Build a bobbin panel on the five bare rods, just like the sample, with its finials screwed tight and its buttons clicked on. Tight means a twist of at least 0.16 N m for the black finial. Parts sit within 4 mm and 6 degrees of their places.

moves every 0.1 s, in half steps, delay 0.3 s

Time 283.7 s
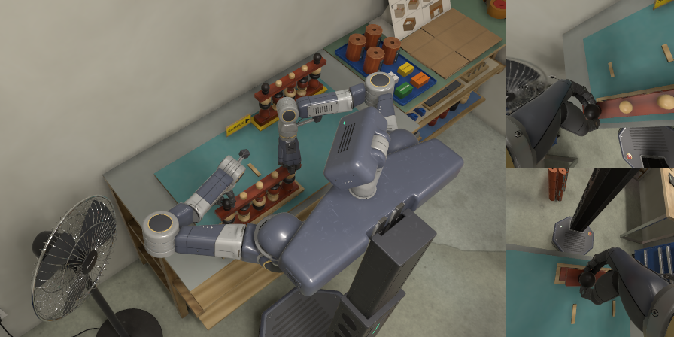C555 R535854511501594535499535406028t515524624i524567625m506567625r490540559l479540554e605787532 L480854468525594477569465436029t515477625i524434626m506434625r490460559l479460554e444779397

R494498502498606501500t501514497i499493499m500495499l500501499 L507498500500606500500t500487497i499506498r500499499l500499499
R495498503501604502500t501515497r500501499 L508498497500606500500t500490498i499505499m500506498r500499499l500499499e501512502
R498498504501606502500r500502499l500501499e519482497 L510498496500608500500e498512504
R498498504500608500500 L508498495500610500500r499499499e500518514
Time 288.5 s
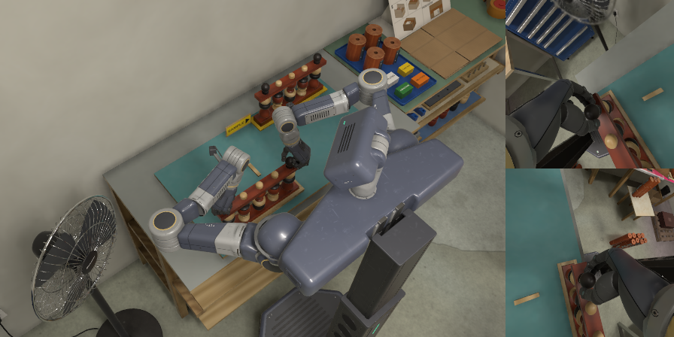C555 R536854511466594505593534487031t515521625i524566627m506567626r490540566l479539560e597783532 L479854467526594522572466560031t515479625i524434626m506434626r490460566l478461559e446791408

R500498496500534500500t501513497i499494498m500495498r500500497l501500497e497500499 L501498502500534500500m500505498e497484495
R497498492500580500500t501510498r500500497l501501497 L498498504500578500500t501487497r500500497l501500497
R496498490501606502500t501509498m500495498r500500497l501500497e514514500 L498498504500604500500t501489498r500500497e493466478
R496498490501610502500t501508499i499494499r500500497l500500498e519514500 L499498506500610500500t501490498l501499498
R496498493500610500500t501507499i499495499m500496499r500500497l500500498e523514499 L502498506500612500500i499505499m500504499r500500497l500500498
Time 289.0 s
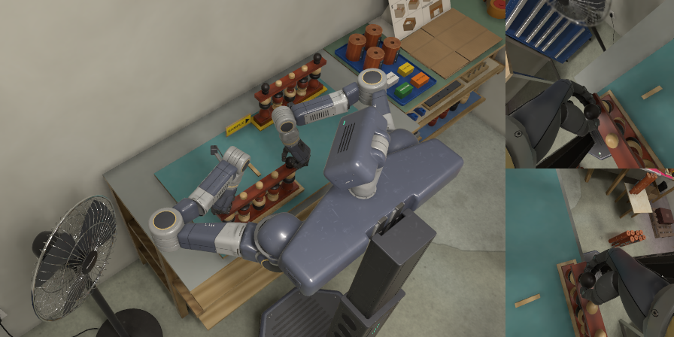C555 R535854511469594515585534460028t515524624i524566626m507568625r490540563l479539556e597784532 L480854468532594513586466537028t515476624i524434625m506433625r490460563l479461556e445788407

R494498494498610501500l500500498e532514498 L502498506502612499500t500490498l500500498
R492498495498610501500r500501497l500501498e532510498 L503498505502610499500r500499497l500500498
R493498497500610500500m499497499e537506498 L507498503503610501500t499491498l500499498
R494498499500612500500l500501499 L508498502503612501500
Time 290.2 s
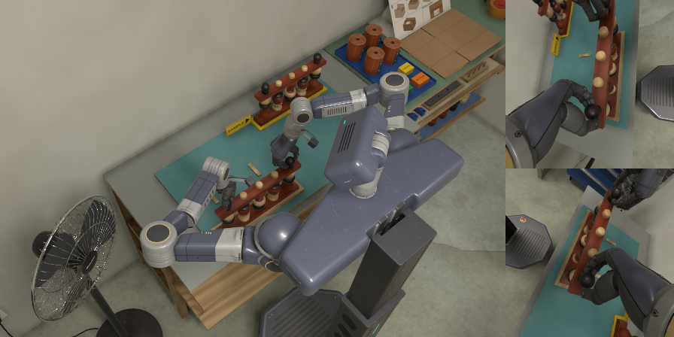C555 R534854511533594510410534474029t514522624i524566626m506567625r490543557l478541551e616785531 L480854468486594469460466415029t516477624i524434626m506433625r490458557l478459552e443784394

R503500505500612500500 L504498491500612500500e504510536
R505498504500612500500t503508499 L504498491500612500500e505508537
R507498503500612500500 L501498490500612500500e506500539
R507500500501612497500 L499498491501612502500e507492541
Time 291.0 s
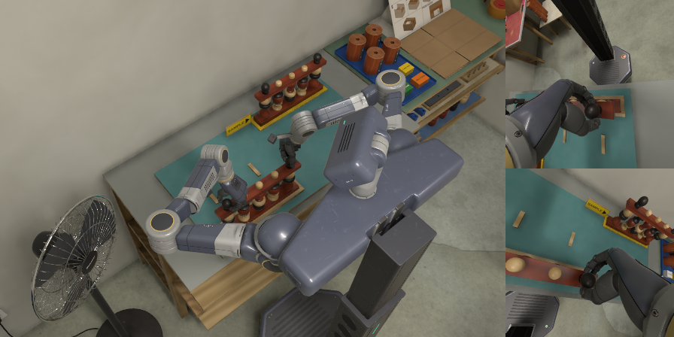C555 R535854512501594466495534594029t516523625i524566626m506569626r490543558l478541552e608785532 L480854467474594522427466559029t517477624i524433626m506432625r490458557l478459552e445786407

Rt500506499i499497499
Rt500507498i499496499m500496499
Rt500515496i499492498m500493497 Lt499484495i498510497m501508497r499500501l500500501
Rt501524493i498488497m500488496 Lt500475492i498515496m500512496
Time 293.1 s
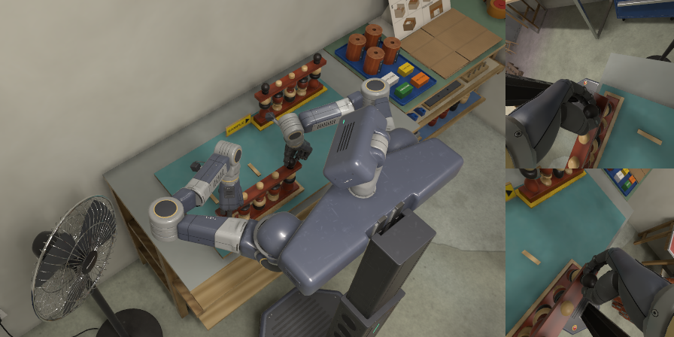C555 R535854512476594477566533567025t512525624i525562625m506568625r490543556l478542551e601793532 L480854467499594534495466594025t518474624i524435625m506433626r490457556l478459551e446783412

R503498498
Rt502525491m500483494
Rt495520493i498488496m500480493
Rt492513495m500484494 Lt494475491i497514495m501517493
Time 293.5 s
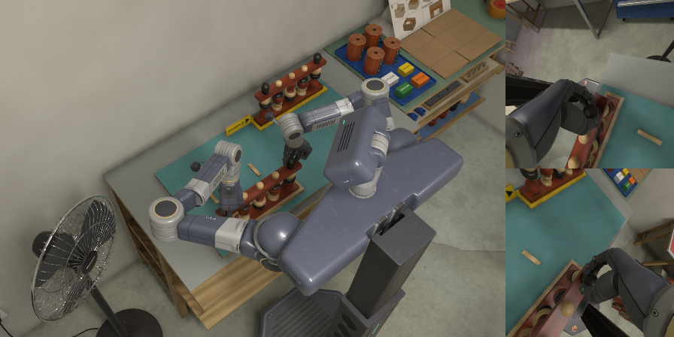C555 R535854513476594477566533567011t526537621i523558624m505567625r490543556l478542551e601793532 L480854466499594533495467594025t517474624i525435625m505432626r490457556l478459551e446783412

Rm499485494
Rt492510497i498491497m499485494
Rt494510497m500484494 Lt494479493i497512496m500515494
R502498489498502501500t493503499i499496499m500489496r500499501l500499501 L501500502503504501500t497491498i499505499m500507498
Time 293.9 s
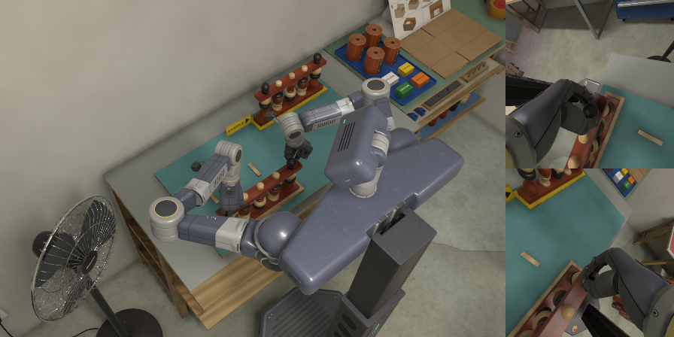C555 R535854513476594477567533567000t526545619i523555623m505564625r490543556l478542551e601793532 L480854466498594533495467594025t517473624i525435625m506431626r490457556l478459551e446783411

R502498489497504502500t491487503i501509501m501500498r500498503l501499503 L501500502503506501500t500501500i500499500m499500500
Rt489474505i501519502m500510500r500496507l501497506 Lt500502500i500499500m500499500
R500500488497500499500t489472505i501520502m500512500r500499505l501498505 L501500502501502502500t500504500i500498500m500498500
R501500490t488474503m500511501r500500504 Lt500505500i500497499m501498499
Rt491485500i500504500m500504500r500500502l500500502 Lt499507500i500492499m500495499r500502504l500500502
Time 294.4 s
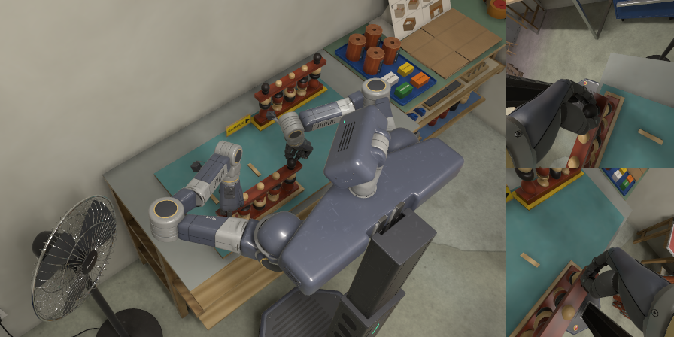C555 R535854513475594477568534565005t525542620i523559624m506565625r490542558l478541553e602793532 L480854466499594534497466594028t517473624i525433626m506428626r490457556l478459551e446783411

Rt498498500i500500499r500500502 Lt498505500i499493500m500497500r500501503l500501503
Rt502504500m500499500r500500502l500500502 Lm500499500r500502507l501502506
Ri500501500r500500502 L501496497i499498500m501500500r500500504l500501504
R501482497e500476504 L501480497t499500500r500500504
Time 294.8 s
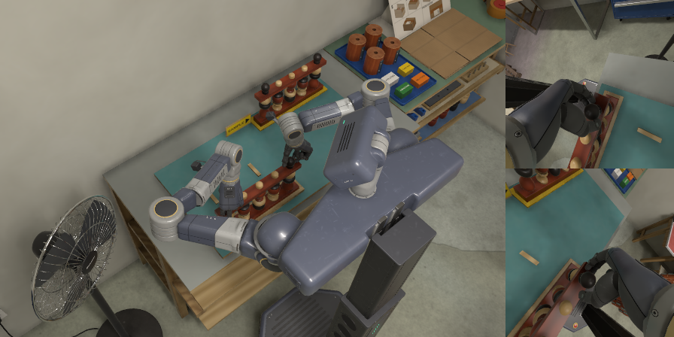C555 R535854512476594476568534565049t512512624i524576626m506577625r490540563l478539557e601793531 L480854467499594534497466594040t517480624i525427625m506424626r490458558l478459552e446783412

R501460497500498500500t501503500i500498500m500497500r500500501e500452507 L500458496500496500500r500500502l500500502
R496454493500482500500t500505500i500494500m500495500e496452505 L498448489500474500500r500500502
R489462490500466500500m500495500e495464503 L496448479500450500500m499500500
R486476490500456500500t500504500i500495500m500495500 L494462473500438500500r500501501l501500501
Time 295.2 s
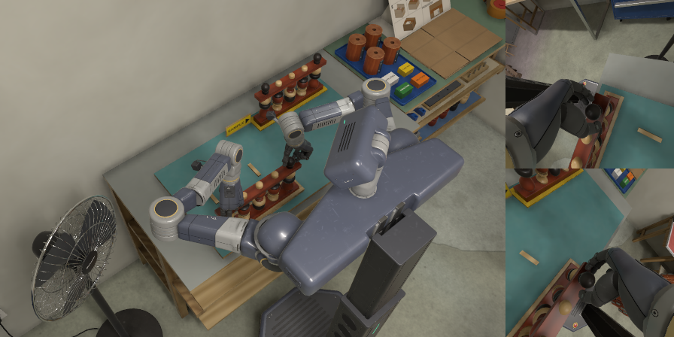C555 R535852512476594476568534565044t515517624i524576626m506576625r490540566l478539559e601788532 L480851467499594534497466594044t515483624i524424625m507424626r490459563l478460557e446780411

R485490488500452500500t500504500i500494500m500495500 L493478471500434500500r500501501l501500501e493494464
R484500489501454502500t500504500i500494500m500495500 L493486474500434500500e493494459
R485508488501454502500t500504500i500494500m500495500 L494490475500434500500r500500501l500500501e494498457
R487508487503454501500t500504500i500494500m500495500 L494490475500434500500r500500501e496496457
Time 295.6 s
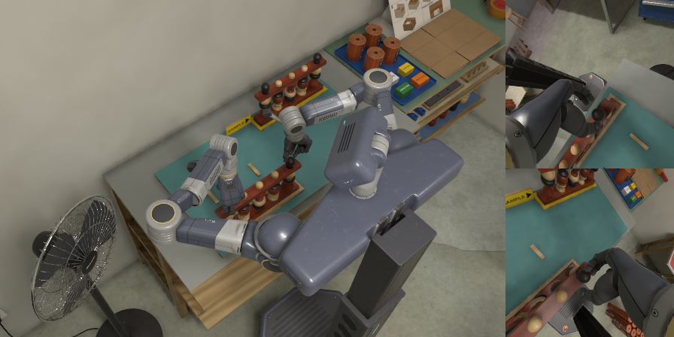C555 R533845510483594471548534581032t515522624i524569626m506569625r490540566l478539559e600782532 L478842462486594531462466586044t515483624i524423625m506424626r490459565l479461558e444777404

R485506488506454501500t500504500i500494500m500495500 L493490474500434500500e497496450
R486506485508454502500t500505500i500494500m500495500 L493490474500434500500e498496449
R486506485511454502500t500505500i500494500m500494500 L494490475500432500500e500496448
R487506487512456504500t500505500i500494500m500494500 L494490475502434499500e503492446
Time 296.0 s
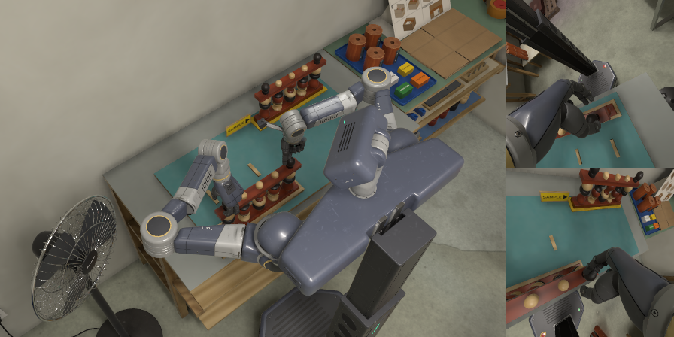C555 R529846507495595468512532594019t515527624i524560626m506562626r490540566l478539559e598781532 L476839456471594518421466551044t515483624i524423625m506424626r490460566l478461559e444776393

R489506486513456506500t500505500i500493500m500494500 L491490475502434499500e507490448
R489506486513456506500t500505500m500494500 L489490476501434497500e508494442
R489506486513456506500t500505500 L491490475503434493500e512498438
R489506486514456507500t500505500 L491490475506434491500e518498432
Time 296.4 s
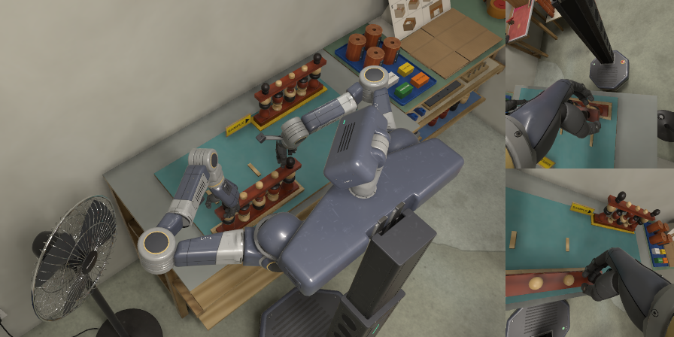C555 R527848505502597475482525595007t515533624i524554626m506556626r490540566l478539559e597780532 L474837451466594505407466511044t515483624i524423625m506424626r490460566l478461559e444774381

R489506486517458508500t500505500 L488490474509434492500
R491506487517458508500t500505500 L487490473511436491500
R491506487514460507500t500504499i499498499m500498499 L488490474511438488500e535508421
R494506490512468507500t500506497i499497498m500497498r500500498l501500499 L490490473513438487500e543508423
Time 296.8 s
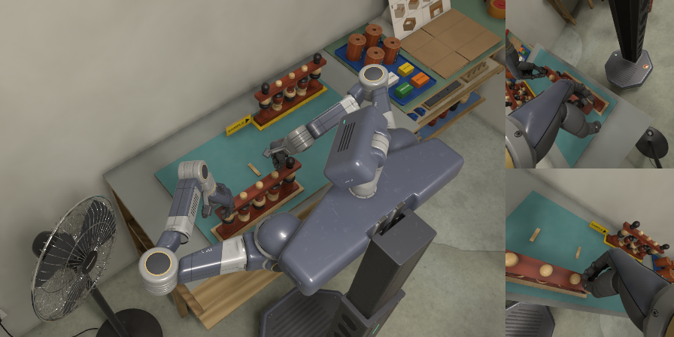C555 R523850502504599489446511583000t515539625i524550626m506551626r490540566l478539559e597779532 L471835444473596490414472456044t515483624i524423625m506424626r490460566l478461559e449774365

R497504492510476505500t500507497i499496498m500496498r500500497l501500497 L490490473515436486500e552514417
R500500496505486504500t500504499i500498499m500498499r500500497 L489490471516438485500e560518419
R501500497501496502500r500500497l500500498 L489490471517440486500e565516427
Rr500501498l500501498 L492492477514452489500e558510442
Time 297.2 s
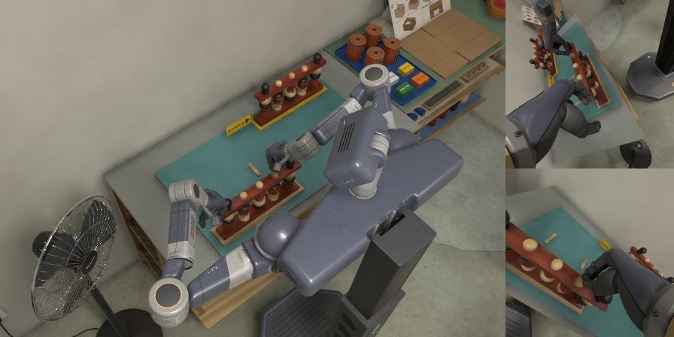C555 R521851500501600500426501567000t515541624i524550625m506550625r490540564l479539558e599778532 L469833438488599491444486418044t515483624i524423625m506424626r490460566l478461559e459777346

Rr500501498 L495494484509466492500
L497498492504480495500
hold
hold
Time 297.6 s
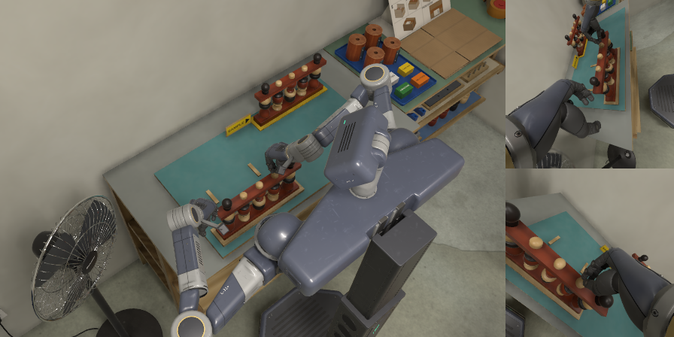C555 R521851500500600500425500566000t515541624i524550625m506550625r490541561l479540555e599778532 L467832433499600499477499403044t515483624i524423625m506424626r490460566l478461559e471779333

hold
R503508498
R503516498
R502520499
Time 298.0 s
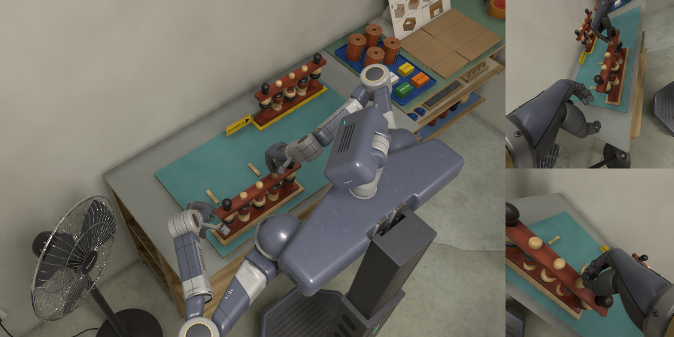C555 R521851500500600500425500566000t515541624i524550625m506550625r490541561l479540555e599778532 L466832433500600500480500402044t515483624i524423625m506424626r490460566l478461559e472779332

R503520501
R503518501e496506500
R504524500t501508497i498496499m500498499
R503522501t501513495i498494498m500496498r499501498l500500499
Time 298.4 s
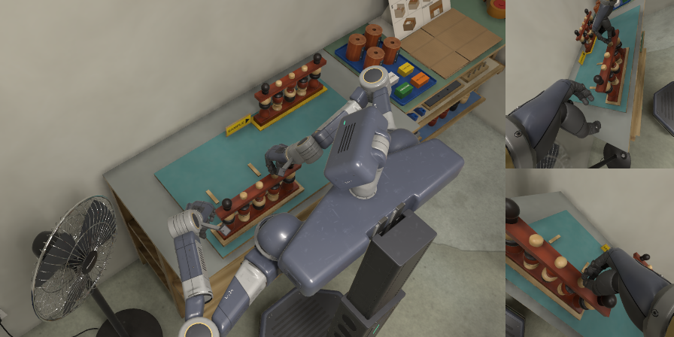C555 R521854500500600500425500566000t515541625i524550625m506549624r490541561l479540555e598781532 L466832433500600500480500402044t515483624i524423625m506424626r490460566l478461559e472779332

R503522501l500501498
Rr500501497
Rl500501498
R504518502
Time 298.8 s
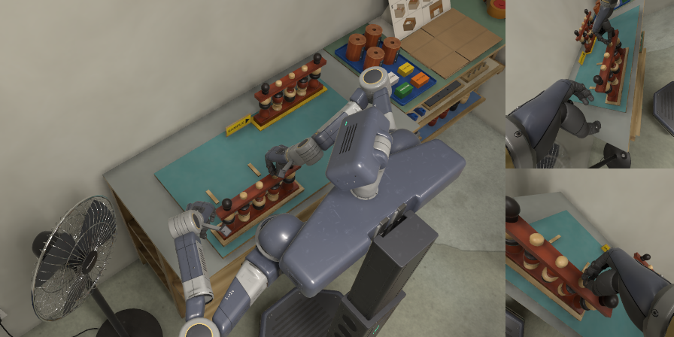C555 R521855500499600501425499566000t515541624i524549625m507548623r490542559l478541553e598781532 L467832433500600500480500402044t515483624i524423625m506424626r490460566l478461559e472779333

R502500499m499496499r500501498
R494480494
R466476472l500500499e447492496
R442486450e408502490
R442500447e410516486
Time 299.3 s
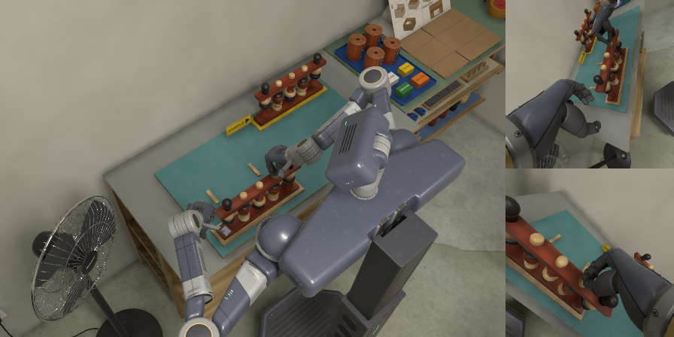C555 R520853500500600500425500566000t515542624i524549625m506549625r490543556l478542552e597780532 L466832433500600500480500402044t515483624i524423625m506424626r490460566l478461559e472779332

R458510460e435520484
R478516481e466514491
R497520495
R506520501t501508497i499497498m500497498r499501499l500501499
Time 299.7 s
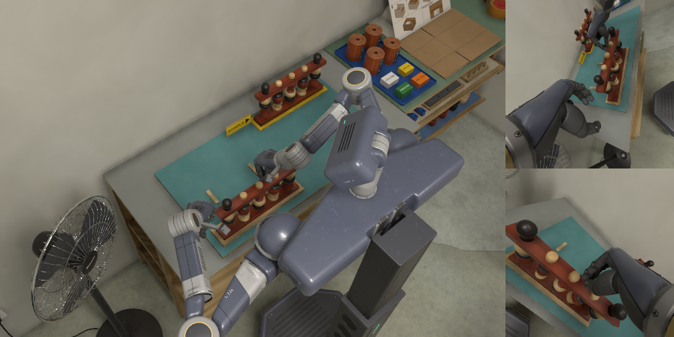C555 R508853490500600500425500566000t515542624i524549625m506549625r490543556l478542551e579782529 L466832433500600500480500402044t515483624i524423625m506424626r490460566l478461559e472779332

R506522501t501505498i499498499m500499500r499500500l501500500
R504522502t501509497i499496499m500497499r500499501l501499501
R504522502t501511496i498494498m499496499l501499501
L499500503
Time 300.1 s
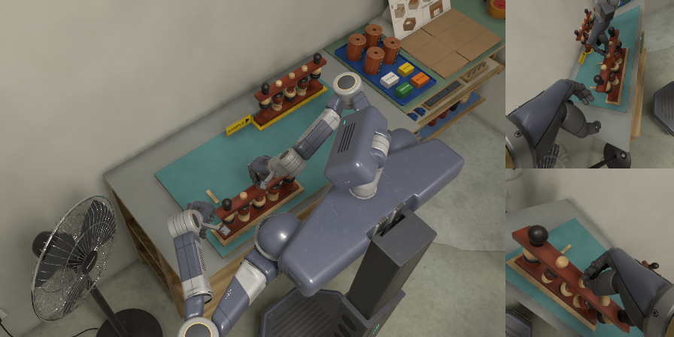C555 R507855489499600500425499566000t515542624i524549625m506548624r490543555l478542550e578784529 L467832433500600500480500402044t515483624i524423625m506424626r490460566l478461559e472779332

Rr500501499
R507518503
R504500502
R497480495
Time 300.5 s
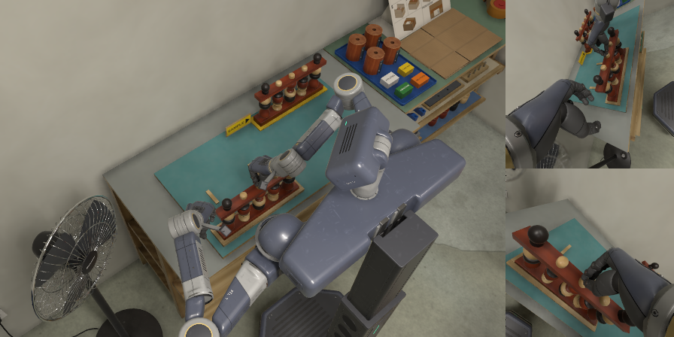C555 R507855489499600501425499566000t514542624i523548625m505548623r490542556l478541551e578784529 L467832433500600500480500402044t515483624i524423625m506424626r490460566l478461559e472779333

R468476473e453490482
R442486450l500501500e420498468
R443500448e425508465
R458510460
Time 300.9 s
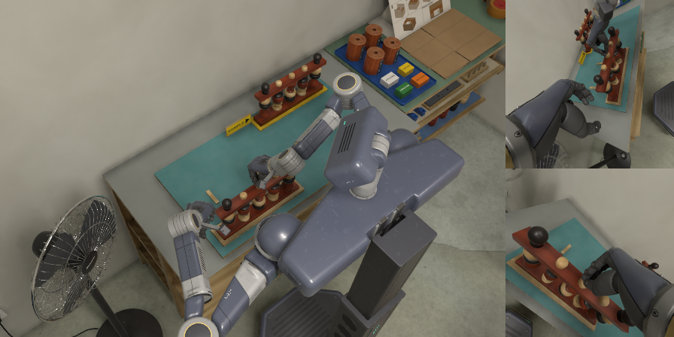C555 R505853488500600500425500566000t515542623i523549625m505548625r490543556l478541551e573783527 L466832434500600499480500402044t515483624i524423625m506424626r490460566l478461559e472779332

R479516482
R498520497
R504520502t501508498i499497499m500497499r500501499l500500499
R506524501t501504499i499498499m501500500r499500500l501500500
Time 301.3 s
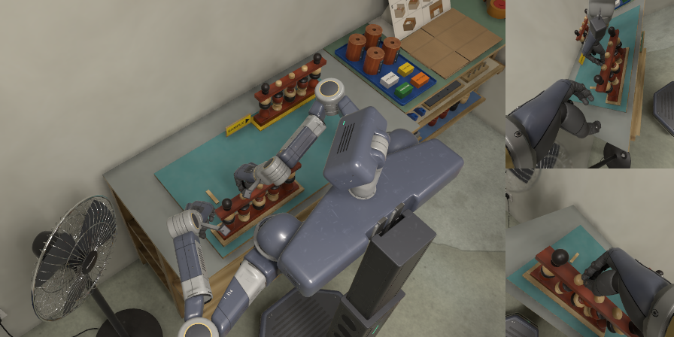C555 R493854478500600500425500566000t515542623i523549625m505548625r490543556l478542551e561785521 L466832433500600500480500402044t515483624i524423625m506424626r490460566l478461559e472779332

Rt501510497i499496498m500498499r500499501l501499501
Rt501511496i499495498m500497499
hold
R504522502i498495498r500501499l500500499
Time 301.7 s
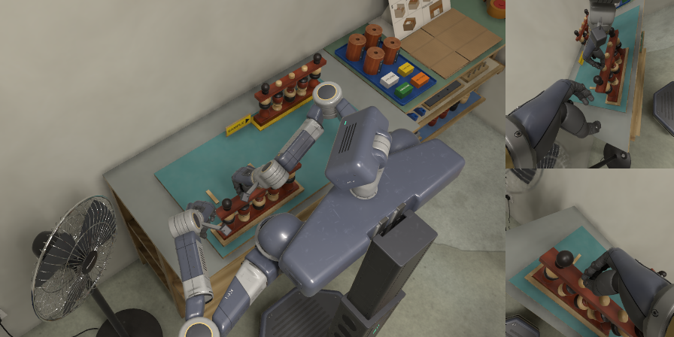C555 R494855478499600501425499566000t515542624i523550625m506548624r490543556l478542551e561787521 L467831433500600500480500402044t515483624i524423625m506424626r490460566l478461559e472779332

R504518502
R504498502
R507472503e506478506
R514436507t501502499i500502500m500504500r500499502l500499501e515460512
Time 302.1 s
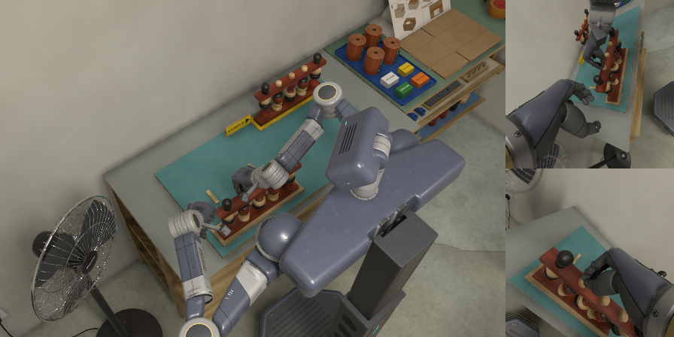C555 R494855478500600500425499566000t515542624i523549625m506548624r490543556l478541551e561787521 L467832433500600500480500402044t515483624i524423625m506424626r490460566l478461559e472779333

R531414511t500487501i502515502m501517501r500499504l501499503e529450515
R560432523t500476501i501523501m500522501r500496507l501498507e559460529
R580462536t500476501i500522500m500522501r500498507l501499505e581476534
R590480544m500513500r500499505e597484533
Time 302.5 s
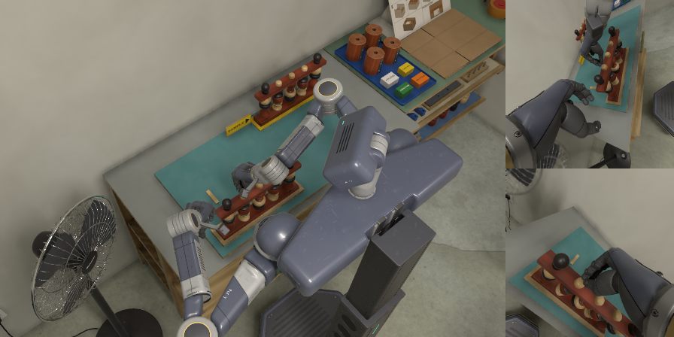C555 R495846480500600500425500566000t515542623i523551625m506551624r490543557l478541551e565779524 L466832433500600500480500402044t515483624i524423625m506424626r490460566l478461559e472779332

R592488548r500501503l500500502e611484529
R594492547r500500502e622488520
R595490544l500500502e631486509
R594490542e636488494
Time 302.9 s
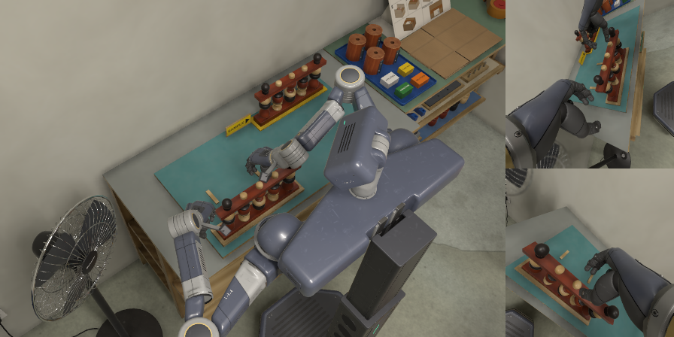C555 R512837488500600500425499566042t515518625i524575626m506575626r490540564l479539557e586775531 L467832433500600500480500402044t515483624i524423625m506424626r490460566l478461559e472779332

R593492545e647486477
R593492545
R593490545
R594490547e658486409
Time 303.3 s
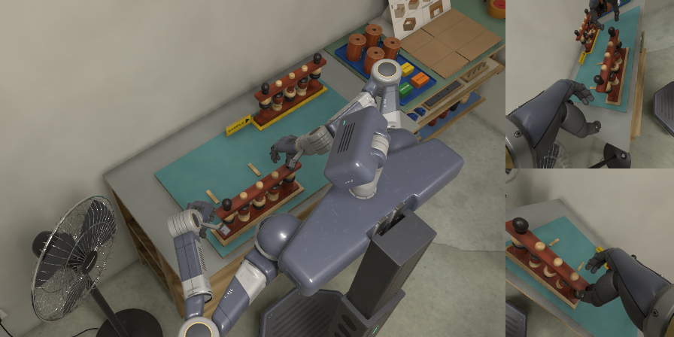C555 R533835498500600500425500566044t515517624i524576626m506576625r490540566l479539559e617772530 L467832433500600500480500402044t515483624i524423625m506424626r490460566l478461559e472779332

R594490547e645480386
R593490545e624482371
R586490542e596484372
R569492534
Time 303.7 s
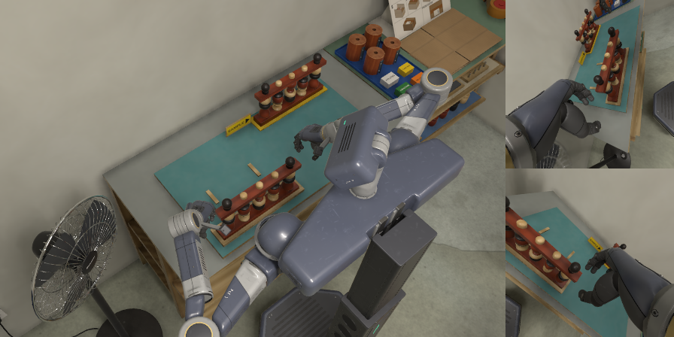C555 R553833509500600500425500566044t515517624i524576626m506576625r490540566l479539559e652769510 L467832433500600500480500402044t515483624i524423625m506424626r490460566l478461559e472779332

R549496525
R527498513
hold
hold
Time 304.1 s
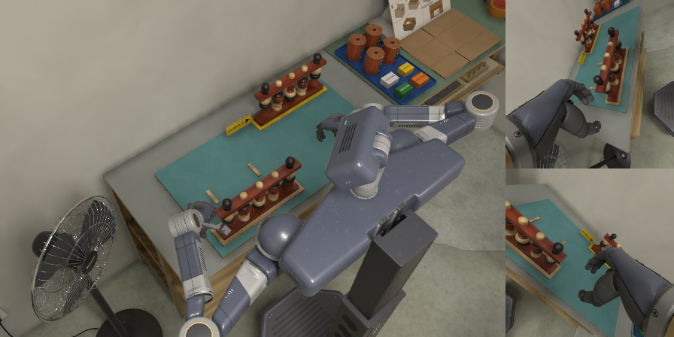C555 R571831517499600500425499566044t515517624i524576626m506576625r490540566l479539559e667766487 L467832433500600500480500402044t515483624i524423625m506424626r490460566l478461559e472779333

hold
hold
hold
hold
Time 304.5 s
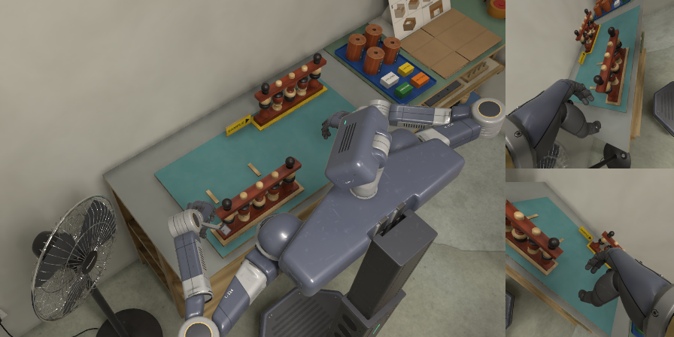C555 R572831518500600500425500566044t515517624i524576626m506576625r490540566l479539559e668766486 L467832433500600500480500402044t515483624i524423625m506424626r490460566l478461559e472779333

hold
hold
hold
hold
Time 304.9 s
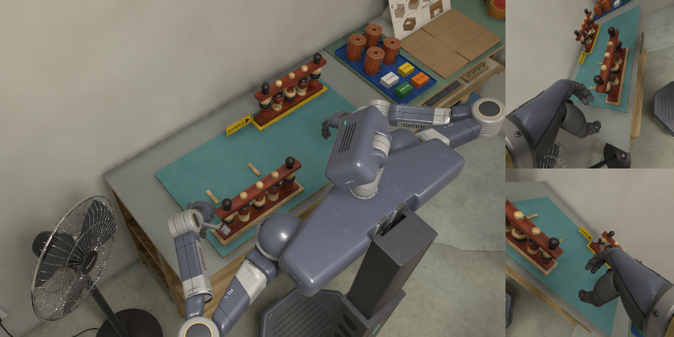C555 R572831518500600500425500566044t515517624i524576626m506576625r490540566l479539559e668766486 L467832433500600500480500402044t515483624i524423625m506424626r490460566l478461559e472779333

hold
hold
hold
hold
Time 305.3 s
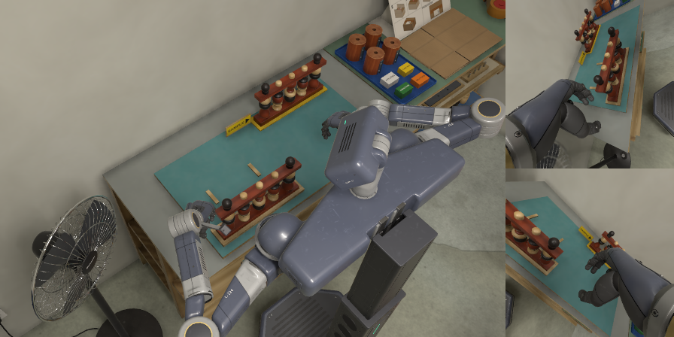C555 R572831518500600500425500566044t515517624i524576626m506576625r490540566l479539559e668766486 L467832433500600500480500402044t515483624i524423625m506424626r490460566l478461559e472779333

done
